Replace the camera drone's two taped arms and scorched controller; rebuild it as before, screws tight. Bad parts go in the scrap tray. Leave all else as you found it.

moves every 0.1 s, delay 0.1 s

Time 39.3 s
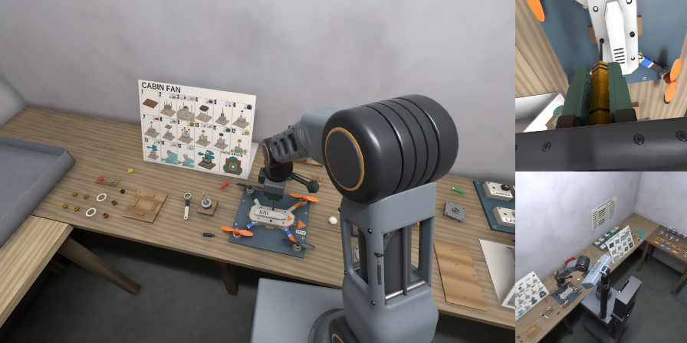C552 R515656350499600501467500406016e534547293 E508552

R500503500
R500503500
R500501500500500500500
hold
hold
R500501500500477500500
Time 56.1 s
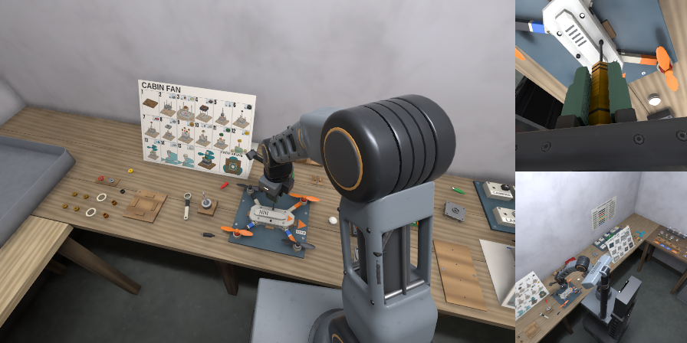C552 R514657350499600501550500587016e534547293 E508552

R500500499501442500500
R500500500500443500500
R501500500500443500500
R501500500500443500500
R501500500500443500500
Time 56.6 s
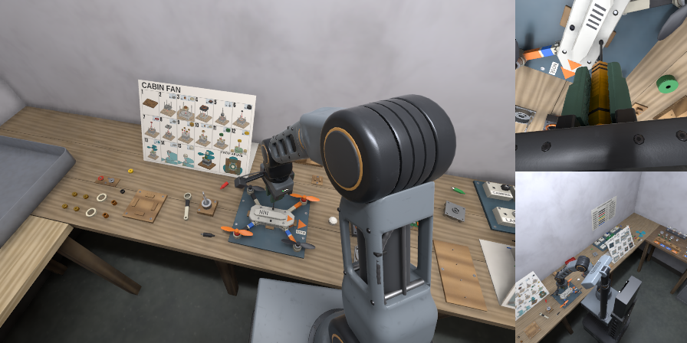C552 R515657349499600501448499585016e534547293 E508552

R500500500500443500500
R500500500501446500500
R500499500501466500500
R500498500500488500500
R501497500
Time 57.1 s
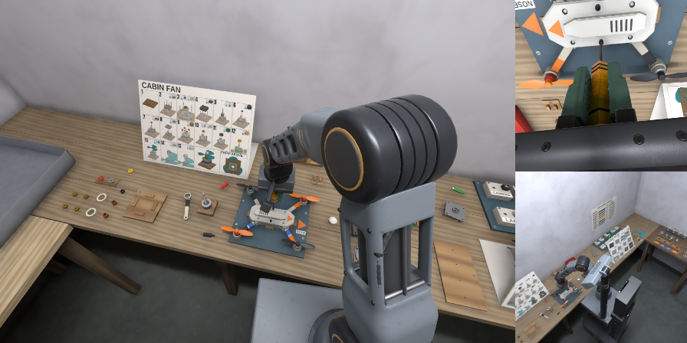C552 R515657349499600501400499509016e534547293 E508552

R501497500
R500498500500500500500
hold
hold
hold
R500496500
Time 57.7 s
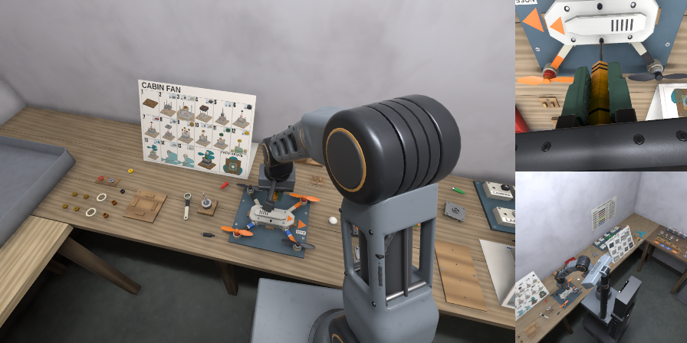C552 R515656349499600501400499508016e534546293 E508552

R500493500500503500500
R500493499500521500500
R500496499500541500500
R500498498500551500500
R499498497500553500500
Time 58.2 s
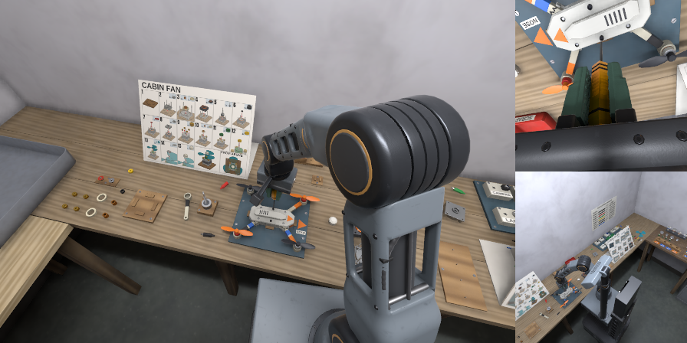C552 R515653349499600501411499547016e535545291 E508552

R499498496500553500500
R499499496499553500500
R500500496499553500500
R499500496500552500500
R499499495500552500500
